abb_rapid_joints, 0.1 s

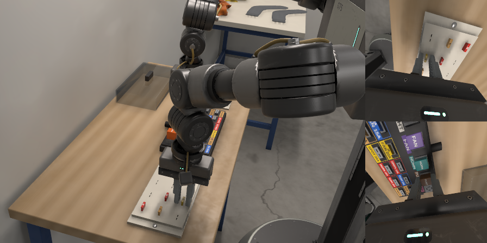R joints 101 8 -116 96 -65 9 103, 511 -82 59, 0 0 -100, 96 -27 0, 25. L joints 101 37 -123 101 -62 4 48, 518 303 30, 0 0 -100, 96 -26 0, 16. Torso joints 711. Camera 552 938 639, -2 -85 -53, -100 -1 7
T_ROB_R: MoveAbsJ [101.3,8.5,-115.8,96.3,-65.0,8.5,102.5], vmax, fine, tool0;
T_ROB_R: g_MoveTo 24.7;
T_ROB_L: MoveAbsJ [101.1,36.9,-123.1,101.5,-62.5,3.5,47.6], vmax, fine, tool0;
T_ROB_L: g_MoveTo 15.9;
Set_torso [711.0];

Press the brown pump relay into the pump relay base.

T_ROB_R: MoveAbsJ [101.3,8.5,-115.8,96.2,-65.0,8.6,102.5], vmax, fine, tool0;
T_ROB_R: g_MoveTo 37.7;
T_ROB_L: MoveAbsJ [101.0,36.9,-123.1,101.4,-62.4,3.5,47.5], vmax, fine, tool0;
T_ROB_L: g_MoveTo 0.0;
